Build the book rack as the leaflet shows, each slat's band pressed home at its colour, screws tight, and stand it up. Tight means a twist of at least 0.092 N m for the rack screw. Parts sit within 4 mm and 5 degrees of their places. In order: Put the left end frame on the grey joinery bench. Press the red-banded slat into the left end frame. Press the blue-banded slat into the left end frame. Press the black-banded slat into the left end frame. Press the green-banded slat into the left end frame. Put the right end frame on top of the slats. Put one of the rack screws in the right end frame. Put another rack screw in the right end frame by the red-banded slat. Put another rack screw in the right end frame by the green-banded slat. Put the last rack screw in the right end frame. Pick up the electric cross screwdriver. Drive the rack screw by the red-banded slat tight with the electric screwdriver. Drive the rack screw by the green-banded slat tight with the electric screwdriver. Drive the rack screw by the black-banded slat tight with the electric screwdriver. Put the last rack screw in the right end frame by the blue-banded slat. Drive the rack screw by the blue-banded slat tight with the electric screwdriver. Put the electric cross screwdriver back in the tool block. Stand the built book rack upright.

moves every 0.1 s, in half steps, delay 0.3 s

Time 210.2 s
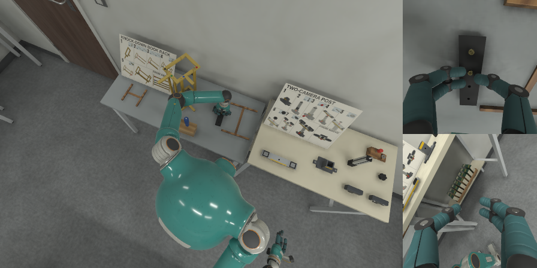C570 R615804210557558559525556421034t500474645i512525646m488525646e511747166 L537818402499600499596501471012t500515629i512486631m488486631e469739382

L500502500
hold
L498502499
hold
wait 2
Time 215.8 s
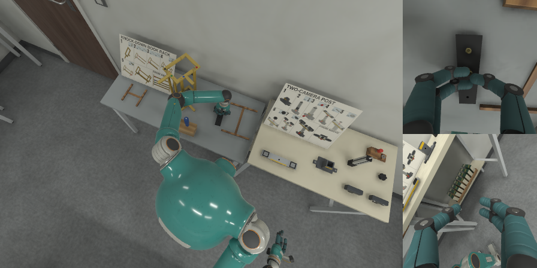C570 R615804210557558559525556421034t500474645i512525646m488525646e511747166 L537817402499600499596501471000t500509630i512491631m488498629e469739382

L496456499501500503500
L488446496501502503500
L472434491502504504500
L456424487504504505500
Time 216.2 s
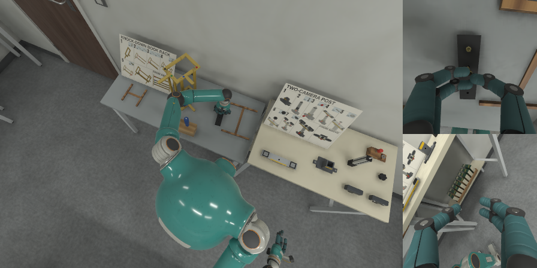C570 R615804210557558559525556421034t500474645i512525646m488525646e511747166 L537813402498600499596501471000t500509630i512491631m488498629e468738383

L446418483505504506500e449446511
L445416481504504508500
L444416483504504508500t500493494m500501499
L445414481503504507500
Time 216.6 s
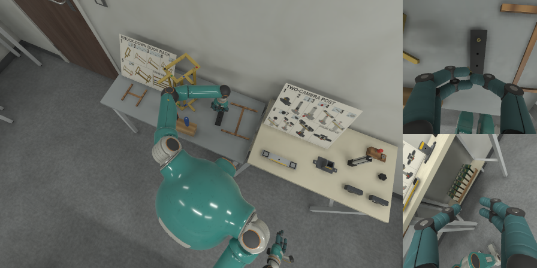C570 R615804210557558559525556421034t500474645i512525646m488525646e511747166 L530797400496600502595505469000t500509630i512491631m488498629e461730385

L443412480504504505500
L445414481502502504500
L448412481
L448410481498500499500
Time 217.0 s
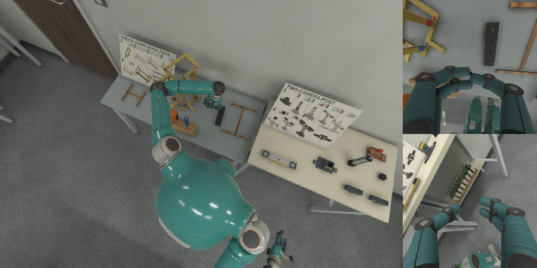C570 R615804210557558559525556421034t500474645i512525646m488525646e511747166 L517778395491599506593510466000t500509630i512491631m488498628e450718386

L446412487499498494500
L443412495498498492500
L439416504498498492500
L435420516498498492500
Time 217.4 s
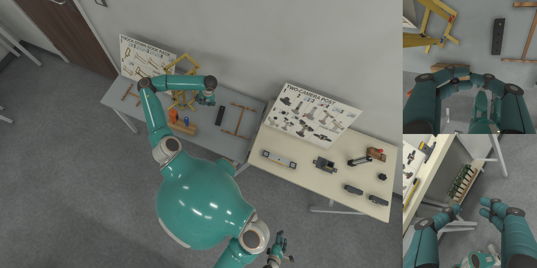C570 R615804210557558559525556421034t500474645i512525646m488525646e511747166 L506758391492599507593510466000t500509630i512491631m488498628e438706383

L434428532497496493500
L432434543496496495500
L429444553497496498500
L431452562498496499500
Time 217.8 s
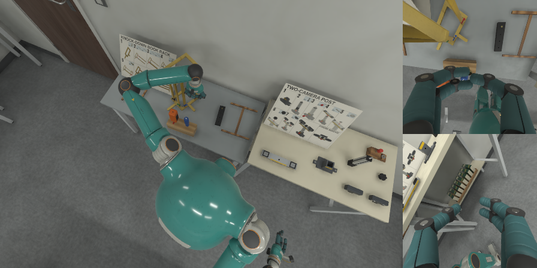C570 R615804210557558559525556421034t500474645i512525646m488525646e511747166 L492740393498600507594504467000t500509630i512491631m488498628e423693373

L431456564496496499500
L431460562494496501500
L438474555495498504500
L451492544496500502500
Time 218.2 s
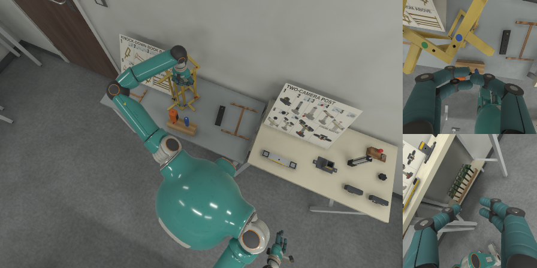C570 R615804210557558559525556421034t500474645i512525646m488525646e511747166 L476727405501600504595501470000t500509630i512491631m488498628e414685364

L473516525
L490530508
L500524500
hold
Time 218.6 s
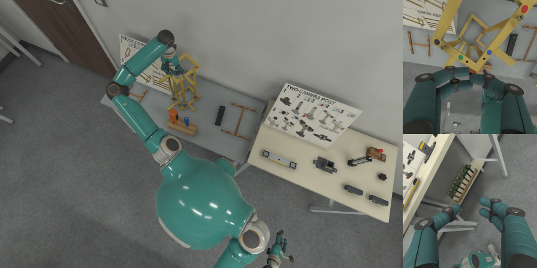C570 R615804210557558559525556421034t500474645i512525646m488525646e511747166 L464723416500600500596500471000t500509630i512491631m488498628e414685364

hold
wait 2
L500500500496498499500
L499502502491500496500
L499504502490500493500
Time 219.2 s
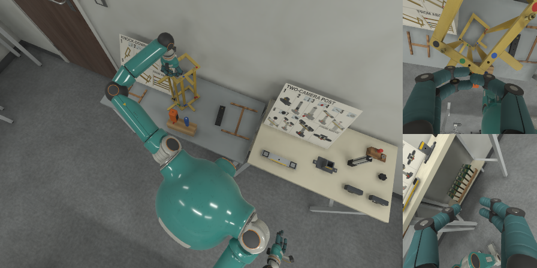C570 R615804210557558559525556421034t500474645i512525646m488525646e511747166 L463727416500600500596500471000t500509630i512491631m488498628e413684363

L500504500490500493500
L500504500490500493500
L500504500490500493500
L499502502492500494500
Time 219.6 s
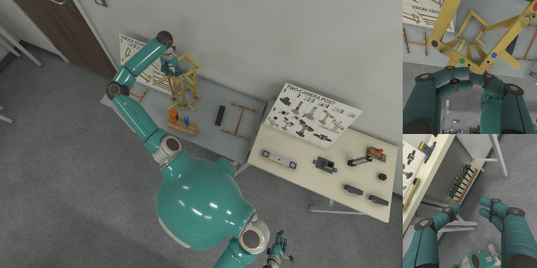C570 R615804210557558559525556421034t500474645i512525646m488525646e511747166 L463728416503600495596496472000t500509630i512491631m488498628e414685364

L499502502491500496500
L499504502489500495500
L499504502490500493500
L500508500493500495500
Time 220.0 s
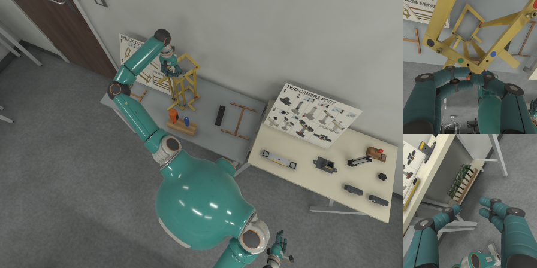C570 R615804210557558559525556421034t500474645i512525646m488525646e511747166 L463728416508599488595489472000t500509630i512491631m488498628e415686365

L500510500497500498500
L500508500
L500502500498500499500
L500500500
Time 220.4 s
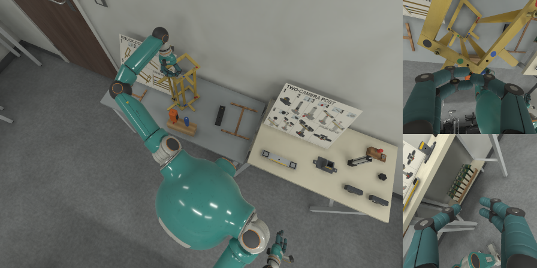C570 R615804210557558559525556421034t500474645i512525646m488525646e511747166 L463729416511598481595484473000t500509630i512491631m488498628e416688367

hold
hold
L500502500
L501504498
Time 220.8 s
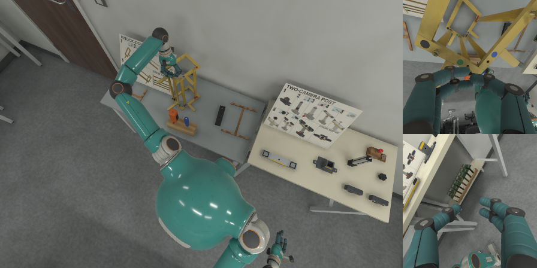C570 R615804210557558559525556421034t500474645i512525646m488525646e511747166 L463730416512597480595482473000t500509630i512491631m488498628e416688367

hold
L500502500
hold
L498504499
L498504499
L500504500
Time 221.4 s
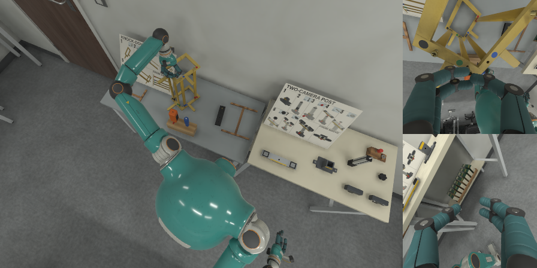C570 R615804210557558559525556421034t500474645i512525646m488525646e511747166 L463731416512597480595483473000t500509630i512491631m488498628e416688367

hold
hold
hold
L500502500
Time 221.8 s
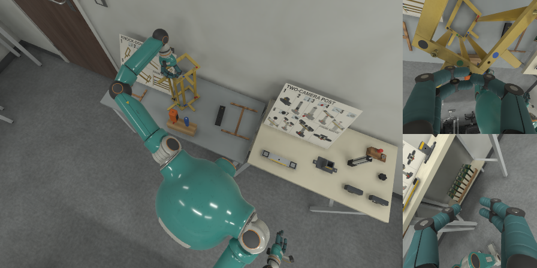C570 R615804210557558559525556421034t500474645i512525646m488525646e511747166 L463732416512597480595483473000t500509630i512491631m488498628e415688366

L500504500
L500504500
L500504500
hold
hold
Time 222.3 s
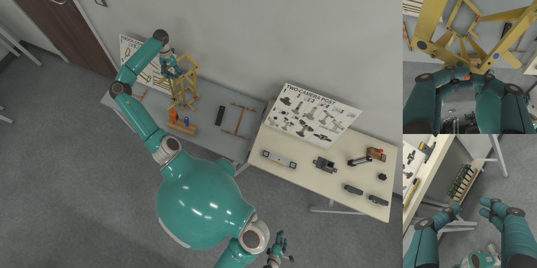C570 R615804210557558559525556421034t500474645i512525646m488525646e511747166 L463732416512597480595483473000t500509630i512491631m488498628e415688367

Lt500495496i500504499
Lt500498499i500502500
Lt500501500i500499500m500499500
Lt500502500i500498500m500498500
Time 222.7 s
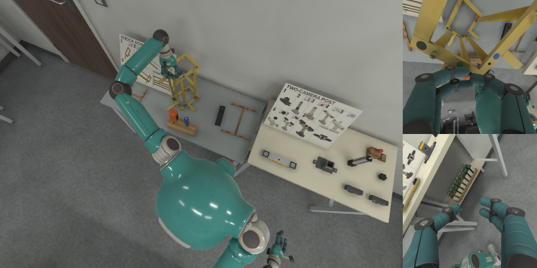C570 R615804210557558559525556421034t500474645i512525646m488525646e511747166 L463733416512597480595483473000t500509630i512491631m488498628e415688366

Lt500504500i500496500m500496500
Lt500505500i500495500m500494500
Lt500505500m500491502
Lt500503500
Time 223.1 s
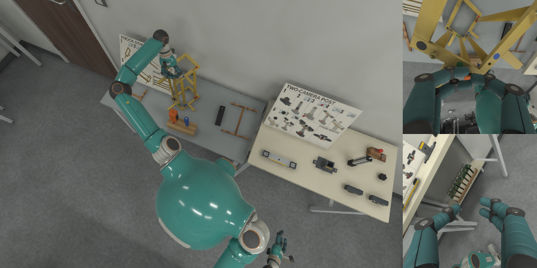C570 R615804210557558559525556421034t500474645i512525646m488525646e511747166 L463733416512597480595483473000t500510630i512490631m488497628e415688366

Lm500495502
Lm500497501
hold
hold
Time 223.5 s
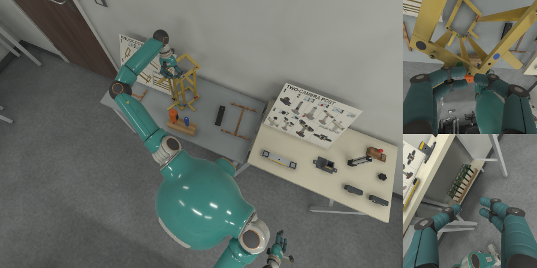C570 R615804210557558559525556421034t500474645i512525646m488525646e511747166 L463733416512597480595483473011t500515630i512486631m488488630e415688366

hold
L500482500
L501462498
L512454496
L530454492498502496500e519498515
L560470483496504492500
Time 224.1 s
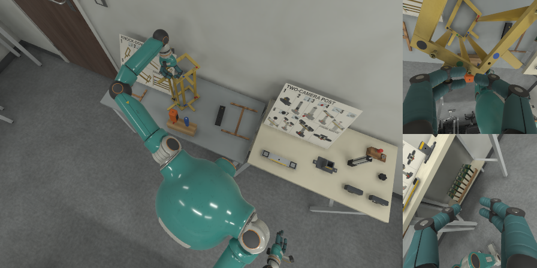C570 R615804210557558559525556421034t500474645i512525646m488525646e511747166 L463731416512597480595483473012t500516630i512486631m488486630e416688367

L586486474495504489500
L598500470495504489500
L601500470498504489500
L600508471503500492500
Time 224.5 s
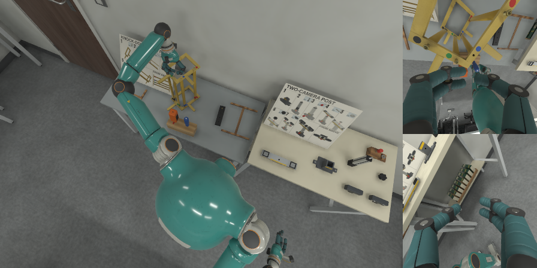C570 R615804210557558559525556421034t500474645i512525646m488525646e511747166 L471722414515596479594479472012t500516630i512486631m488486630e419688370

L597518472508496496500
L593536474514494500500
L582554476523490506500
L567570476528490512500
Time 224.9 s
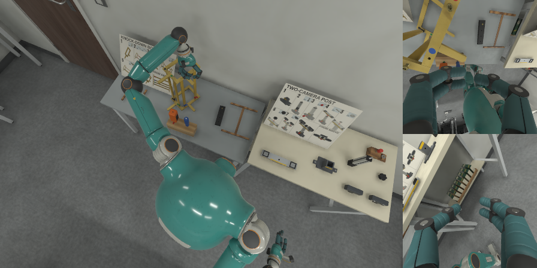C570 R615804210557558559525556421034t500474645i512525646m488525646e511747166 L493723408521595477592473471012t500516630i512486631m488486630e427692376

L551582475529490518500
L541590475528492519500
L534596475527494521500
L530600477524496519500e550536520
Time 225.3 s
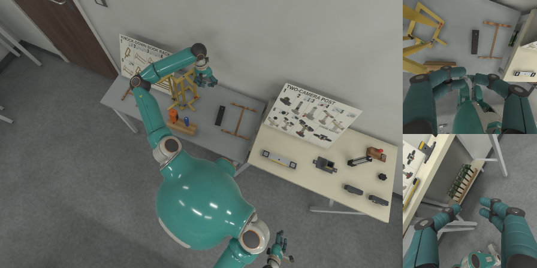C570 R615804210557558559525556421034t500474645i512525646m488525646e511747166 L511734403517598494595482473012t500516630i512486631m488486630e434697380

L529600483520498516500e552540516
L531598490515500510500e550568512
L534598497510502507500e545596505
L533600508502502504500e540590498
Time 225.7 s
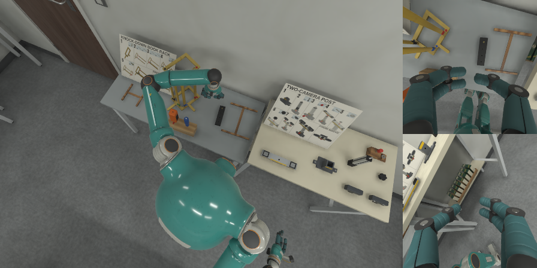C570 R615804210557558558525556421034t500474645i512525646m488525646e511747166 L519755398501599514597502476012t500516630i512486631m488486630e444704385

L538594519496502499500
L540592530489502498500
L540588537484504499500
L540584544480504498500
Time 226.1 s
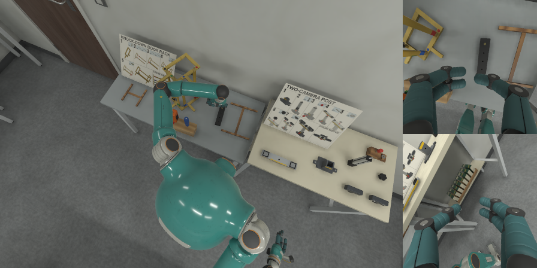C570 R615804210557558559525556421034t500474645i512525646m488525646e511747166 L526777397495598521596510476012t500516630i512486631m488486630e455722386

L538578548476504496500
L532568539480502494500
L522558527488502496500
L511550515
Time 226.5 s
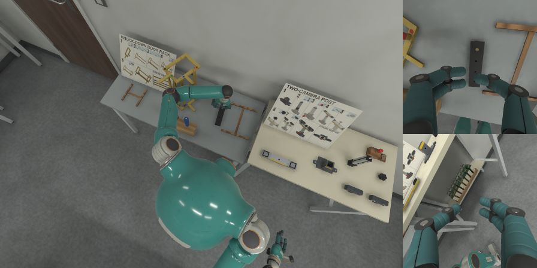C570 R615804210557558559525556421034t500474645i512525646m488525646e511747166 L535797405496599509596507473012t500516630i512486631m488486630e465732385

L504540505
L499524502501500498500
hold
hold
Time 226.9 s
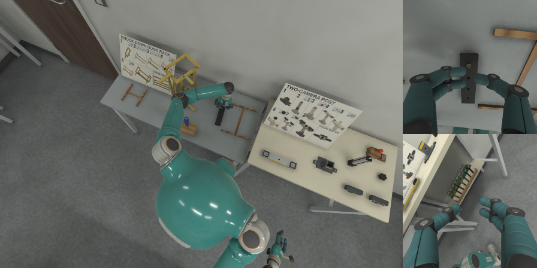C570 R615804210557558559525556421034t500474645i512525646m488525646e511747166 L540811411498600498596502471012t500516630i512486631m488486630e474739382

L500500500
hold
hold
L498508499
